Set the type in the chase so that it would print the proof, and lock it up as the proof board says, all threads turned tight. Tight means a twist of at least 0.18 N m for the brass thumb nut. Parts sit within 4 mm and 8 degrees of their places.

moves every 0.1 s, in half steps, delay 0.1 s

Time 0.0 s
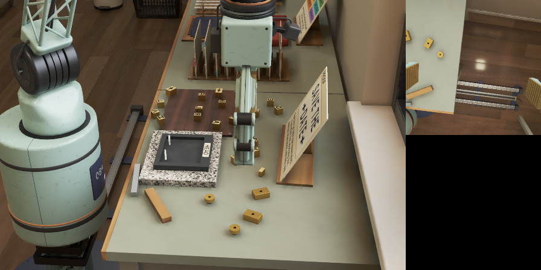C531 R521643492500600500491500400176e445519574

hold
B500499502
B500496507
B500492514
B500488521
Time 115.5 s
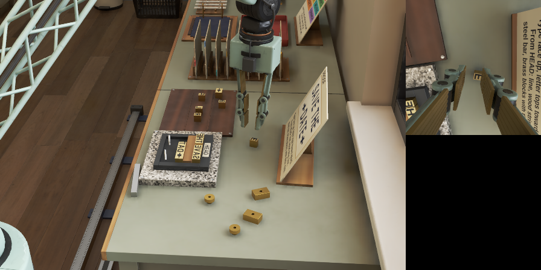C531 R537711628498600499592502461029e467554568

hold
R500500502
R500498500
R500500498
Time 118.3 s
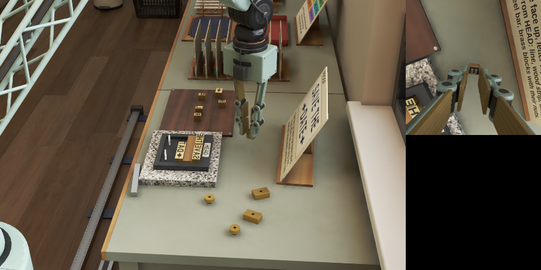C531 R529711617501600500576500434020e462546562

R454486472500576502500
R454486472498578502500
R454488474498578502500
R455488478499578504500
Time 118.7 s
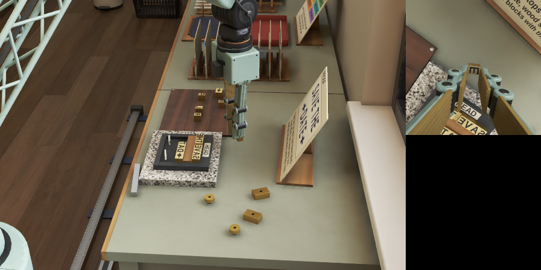C531 R519708611502600501526500404020e455539557

R453490484499578504500
R452492488498578502500
R453494494498576502500
R454492500500576502500
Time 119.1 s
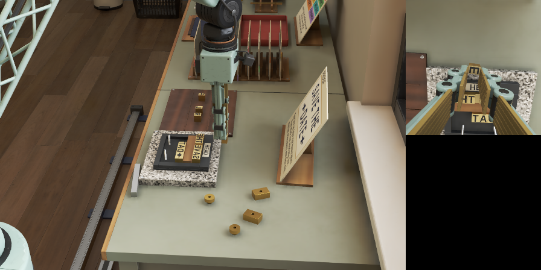C531 R509706608501600500468500405020e449534555

R454496506500576502500
R453496510500574502500
R454500514500574502500
R454500516500572502500
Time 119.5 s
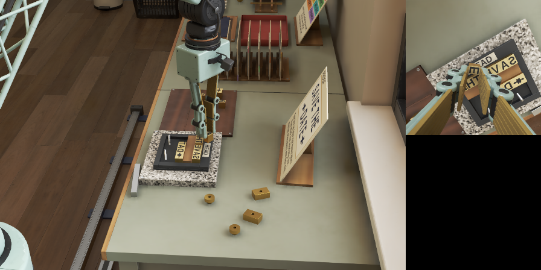C531 R498706611501600500418501443020e443532556

R454500518500572502500
R454500518500572502500
R456500518500570502500
R464498515500560502500
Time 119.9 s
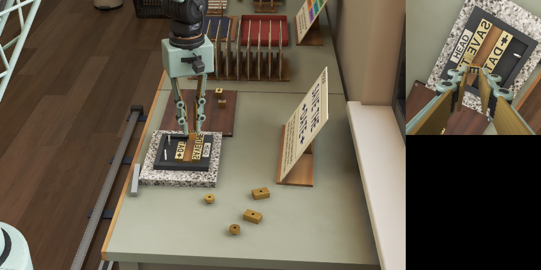C531 R489706614501600499401501487020e438530559

R471498510502544502500
R483500506502526502500
hold
hold
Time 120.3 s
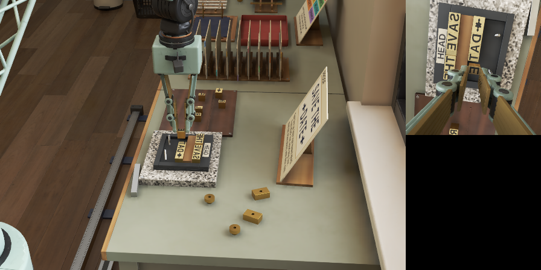C531 R485706616500600500400500509020e436529559

hold
R500512500
R500526500
R502532500
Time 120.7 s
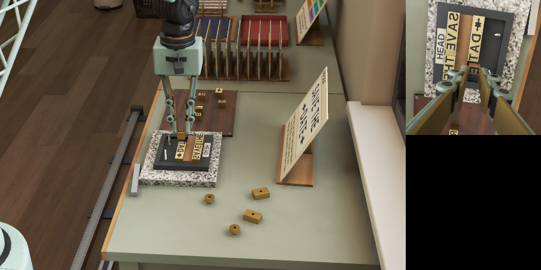C531 R485709616500600500400500509020e437531561

R502524500
R500518498
R502512498
R503506495
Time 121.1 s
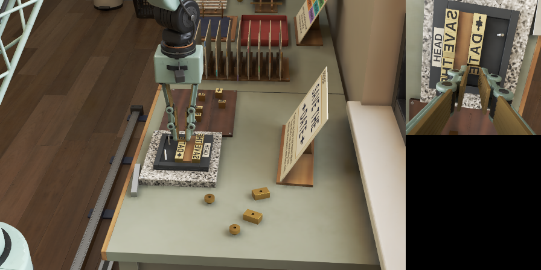C531 R485713616500600500400500509020e439533563

R505502493
hold
hold
R500500498498500498510
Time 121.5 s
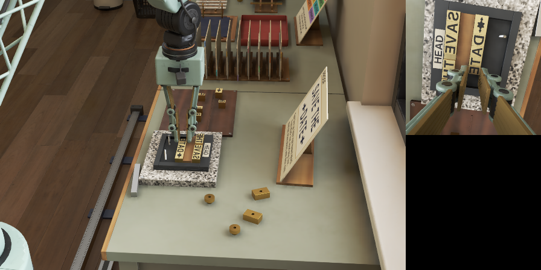C531 R486713615500600501400500509020e440533562

R500500498498500498509
hold
R502500498
hold
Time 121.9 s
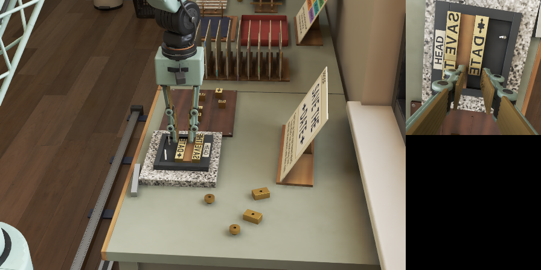C531 R486713615500600500400500509029e440533562

hold
hold
R500480502
R501464506
R508466527
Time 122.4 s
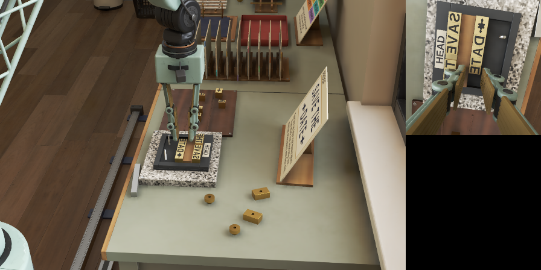C531 R486708616501600500400501509029e438531561

R519484554
R530498587500502502500
R537502608
R541506620500502500500
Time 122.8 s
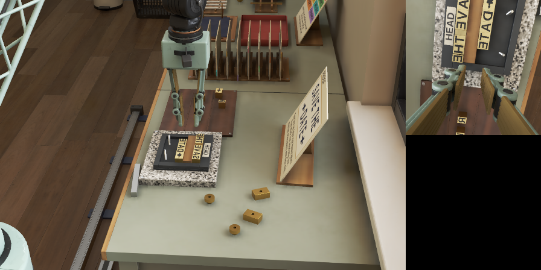C531 R493707635499600499401499510029e440537569

R541504622502504498500
R541506622
R541506620504502497500
R543506621504502497500
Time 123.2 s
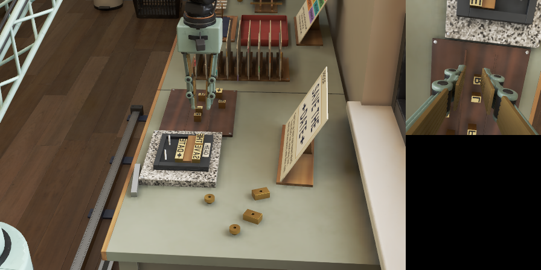C531 R500708658499600498401499512029e445551584

R541506622506502497500
R540506618506502497500
R537504608506502497500
R530504585506502497500
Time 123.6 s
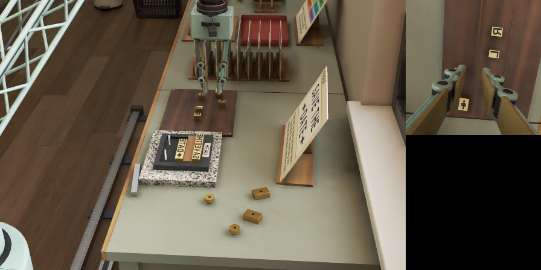C531 R509708685499600498401499514029e450568599

R520504556
R510502529
hold
hold
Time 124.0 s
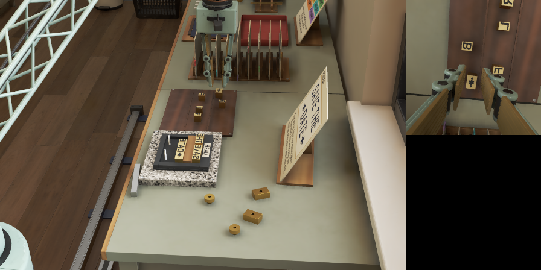C531 R511709690500600499401500514029e452574603

hold
R503510510
R503518522
R504530532
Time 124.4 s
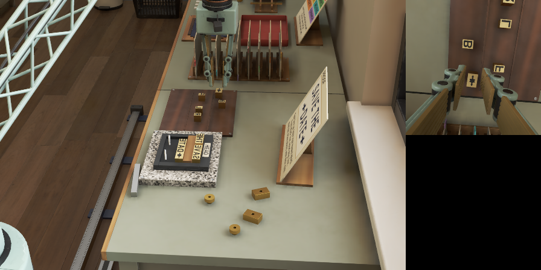C531 R512711693500600500401500514029e452576604

R504532532
R503532522
R501526508
R500514502
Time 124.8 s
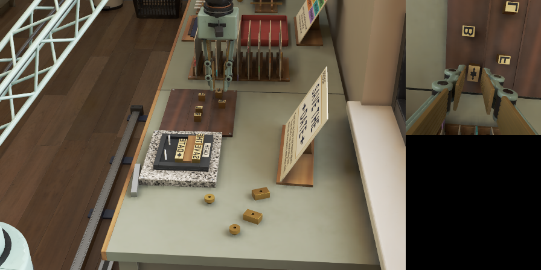C531 R512717697500600499401500514029e453583608

R500506500
hold
R500500500
hold
